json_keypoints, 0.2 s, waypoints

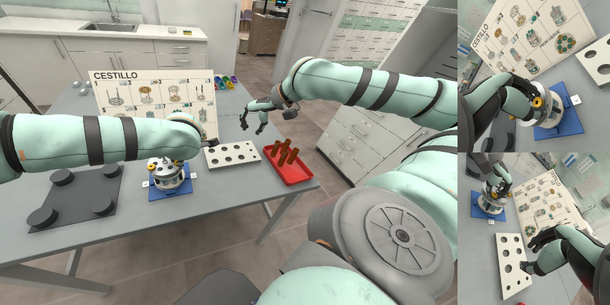R 397 -371 202, 0 0 -100, 94 34 0, 28, tips 13 19 104, 20 60 105, 5 59 105. L 468 -150 115, 0 0 -100, -100 -1 0, 22, tips 13 -22 105, 20 -56 105, 5 -57 105. Base. Camera 140 -54 497, 52 -47 -71, -60 -80 9
{"right": {"points": [396.6, -370.2, 322.2, 374.5, -379.0, 202.2, 419.6, -362.4, 202.3], "thumb": [12.7, 18.9, 104.3], "index": [20.3, 59.6, 105.1], "middle": [5.2, 59.4, 104.9]}, "left": {"points": [468.2, -150.1, 234.8, 447.3, -150.3, 114.8, 488.9, -150.1, 114.8], "thumb": [13.4, -22.3, 104.9], "index": [20.2, -56.1, 105.2], "middle": [4.8, -56.8, 105.2]}, "base": [0.0, 0.0, 0.000]}

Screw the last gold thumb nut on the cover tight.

{"right": {"points": [396.4, -370.6, 322.1, 374.3, -379.4, 202.1, 419.5, -362.8, 202.2], "thumb": [12.8, 19.1, 104.3], "index": [20.3, 59.7, 105.1]}, "left": {"points": [468.0, -150.7, 234.9, 451.8, -150.5, 114.9, 484.1, -150.4, 114.9], "thumb": [12.4, -27.3, 104.0], "index": [20.2, -51.1, 105.2], "middle": [5.7, -51.8, 105.3]}}
